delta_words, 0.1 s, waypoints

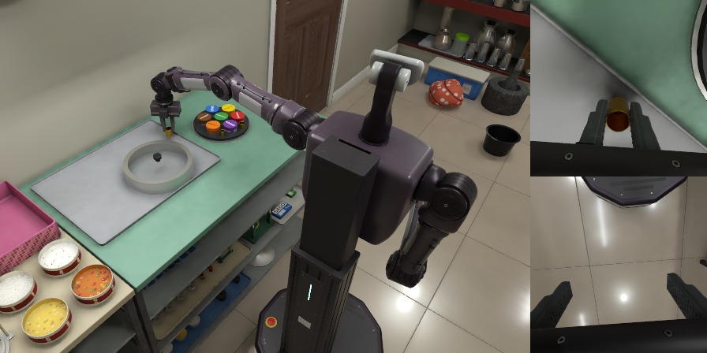R 562 1119 1051, 0 100 0, -80 0 61, 110. L -364 1008 1400, 0 100 0, 100 0 -4, 25. Base. Camera 1851, 2 67 74, 100 -3 0

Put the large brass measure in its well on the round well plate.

R down 1 tipaway 0 L right 20 up 30 away 10 tipaway 0 close 6 B500500500
